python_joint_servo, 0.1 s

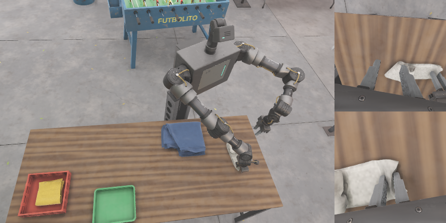R joints 67 -12 -119 23 -44 23 73, 608 22 817, 3 32 -95, 92 -38 -10, 15. L joints 84 34 -104 100 -69 -1 29, 487 221 960, -8 -12 -99, 82 -58 1, 39. Torso joints 869. Base. Camera 717 -806 2239, -44 36 -82, 55 83 8
right.servo_j([1.166, -0.218, -2.079, 0.406, -0.765, 0.395, 1.271])
right.gripper.move(0.015)
left.servo_j([1.464, 0.597, -1.814, 1.742, -1.211, -0.018, 0.513])
left.gripper.move(0.039)
torso.move(0.869)
base.move(0.000, 0.000, 0.000)

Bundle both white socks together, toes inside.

right.servo_j([1.165, -0.209, -2.063, 0.427, -0.773, 0.384, 1.269])
right.gripper.move(0.008)
left.servo_j([1.464, 0.597, -1.814, 1.741, -1.211, -0.017, 0.512])
